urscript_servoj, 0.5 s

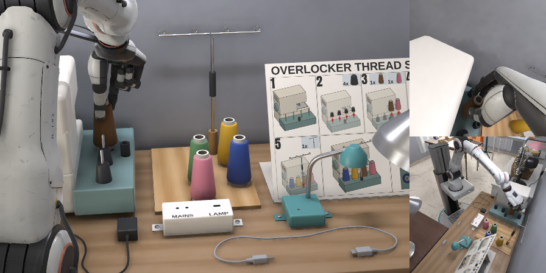R joints -7 20 94 8 35 -20, 728 149 164, -3 15 -99, 99 16 0, 32, tips 21 39 176, 34 91 178, 9 93 178, -14 61 79, -31 60 72. Torso joints 470. Base. Camera -580 -394 746, 88 21 -43, 23 -97 -1
servoj([-0.1231, 0.3482, 1.6375, 0.1351, 0.6125, -0.3420])
rq_move(195)
set_thumb([0.021, 0.039, 0.176])
set_index([0.034, 0.091, 0.178])
set_middle([0.009, 0.093, 0.178])
set_ring([-0.014, 0.061, 0.079])
set_little([-0.031, 0.060, 0.072])
set_torso([0.470])
set_base([0.000, 0.000, 0.0000])

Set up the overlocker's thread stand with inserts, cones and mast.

servoj([-0.1244, 0.3533, 1.6500, 0.1490, 0.5889, -0.3437])
rq_move(221)
set_thumb([0.022, 0.041, 0.176])
set_index([0.034, 0.091, 0.177])
set_middle([0.009, 0.093, 0.177])
set_ring([-0.014, 0.062, 0.079])
